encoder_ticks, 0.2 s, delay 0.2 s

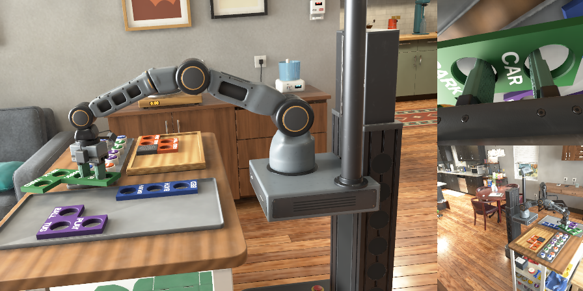R joints 2 58 54 0 68 -69, 671 -22 864, 1 0 -100, -92 40 -1, 42. Torso joints 440. Base. Camera 367 1187 1291, -7 -95 -29, -99 9 -7
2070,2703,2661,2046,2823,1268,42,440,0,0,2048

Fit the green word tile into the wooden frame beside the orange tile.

2143,2612,2823,2041,2750,1614,34,440,0,0,2048
